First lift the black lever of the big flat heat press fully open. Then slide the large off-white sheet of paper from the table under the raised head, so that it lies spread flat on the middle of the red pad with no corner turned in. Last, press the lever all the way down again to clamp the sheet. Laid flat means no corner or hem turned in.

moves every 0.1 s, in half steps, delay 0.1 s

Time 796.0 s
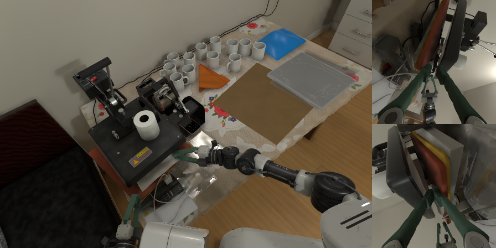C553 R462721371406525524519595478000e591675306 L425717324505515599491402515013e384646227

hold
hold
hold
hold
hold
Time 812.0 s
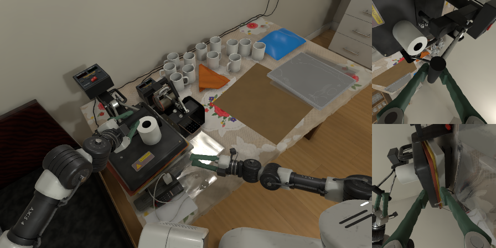C553 R482722365406513532510599488030e618683306 L431657379513550586455426550026e380633252

hold
hold
R512496496500500500506 L507516492494504500528
R522492493500500500513 L505508498
R528488494 L504506500
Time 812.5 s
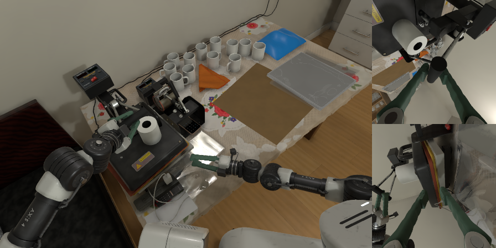C553 R483721364406514532510599488030e621683306 L431657379513549586454426550028e380633252

R525488490500498500518 L501498498
R526490493 L493480474
R524490492500500500507 L486460446500500500507
R525488490 L482448429498500499500
R526490488499500502507 L483448427496500499510
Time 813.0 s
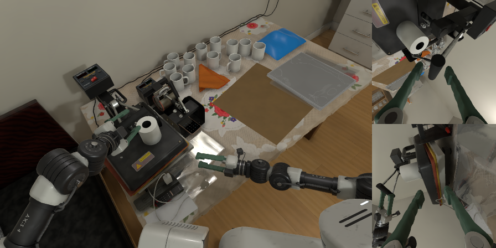C553 R490719362406514532510599488057e629682306 L430653371514551585454427551061e380635245

R526492493e529490502 L483450432495500496500
R526492493500500500507e529488502 L482450433493500495511
R524490492 L481448433493500495500e503490465
R523492490 L484452436493500495500e504486467
R515494493 L490470458
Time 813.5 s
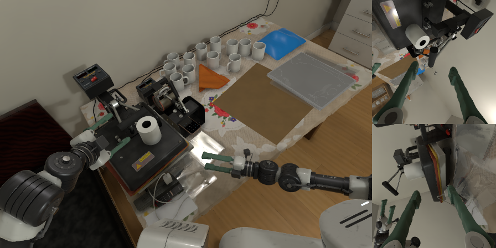C553 R497716360406514532510599488070e637680306 L425639352516554583452431554080e381636236

hold
hold
hold
hold
L501498498
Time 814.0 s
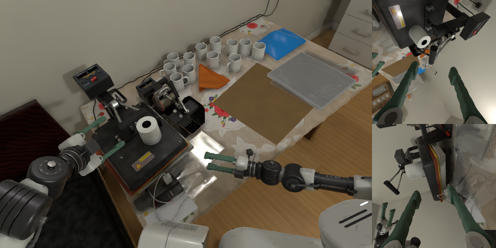C553 R498716359406514532510599488070e638680306 L424636349516555582451432555080e381636235

L501498498
L500498500
hold
hold
hold
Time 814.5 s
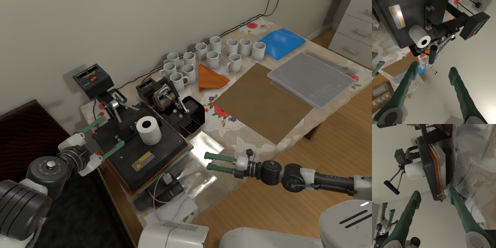C553 R498716359406514532510599488070e638680306 L424636349516555582451432555080e381635236

hold
hold
hold
hold
hold
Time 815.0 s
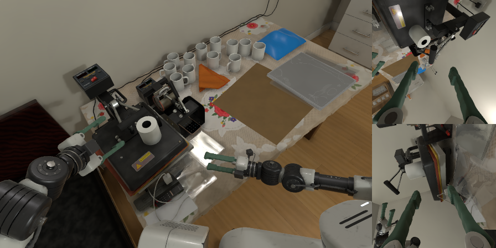C553 R498716359406514532510599488070e638680306 L424636349516555582451432555080e381635236

hold
